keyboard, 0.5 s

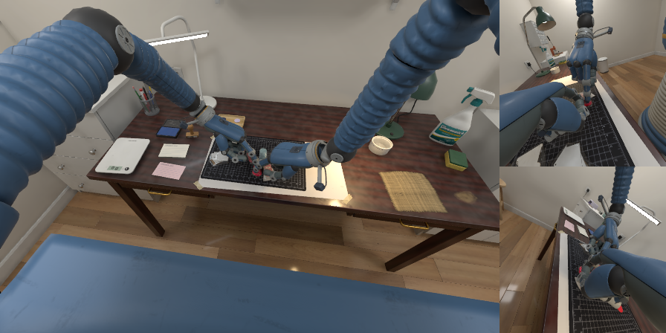R 123 680 514, -3 99 13, -83 -10 55, 0, tips 56 124 151, 50 176 193, 9 64 103, -19 60 95. L -70 685 602, 8 96 -28, -100 9 1, 0, tips 56 -124 151, 50 -176 193, 9 -65 103, -18 -60 95. Camera 703, 0 76 65, 100 0 0

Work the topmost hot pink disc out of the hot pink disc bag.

-
